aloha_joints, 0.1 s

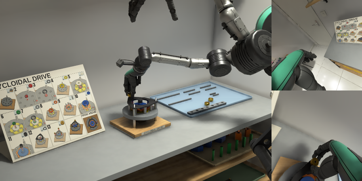R joints 46 28 -28 72 3 -95 78, 599 -371 931, 2 1 -100, 36 -93 0, 17, tips 15 29 124, 24 62 126, 6 62 125, -9 41 57, -21 40 52. L joints 98 27 -38 79 52 -115 30, 540 188 1366, 0 1 -100, -100 0 0, 96, tips 15 12 123, 21 -106 124, 4 -106 125, -13 -107 122, -28 -104 102. Torso joints 328. Base. Camera 624 1385 1572, -2 -94 -34, -100 3 0
[1.710, 0.468, -0.670, 1.383, 0.903, -2.010, 0.527, 1.00, 0.015, 0.012, 0.123, 0.021, -0.106, 0.124, 0.004, -0.106, 0.125, -0.013, -0.107, 0.122, -0.028, -0.104, 0.102, 0.801, 0.489, -0.489, 1.256, 0.054, -1.662, 1.365, 0.18, 0.015, 0.029, 0.124, 0.024, 0.062, 0.126, 0.006, 0.062, 0.125, -0.009, 0.041, 0.057, -0.021, 0.040, 0.052, 0.328, 0.000, 0.000, 0.000]

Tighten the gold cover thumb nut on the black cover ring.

[1.711, 0.467, -0.670, 1.381, 0.903, -2.009, 0.527, 1.00, 0.015, 0.012, 0.123, 0.021, -0.106, 0.124, 0.004, -0.106, 0.125, -0.013, -0.107, 0.122, -0.028, -0.104, 0.102, 0.960, 0.326, -0.467, 0.937, -0.081, -1.817, 1.662, 0.02, 0.017, 0.047, 0.119, 0.022, 0.052, 0.122, 0.005, 0.055, 0.122, -0.010, 0.042, 0.056, -0.021, 0.041, 0.052, 0.328, 0.000, 0.000, 0.001]
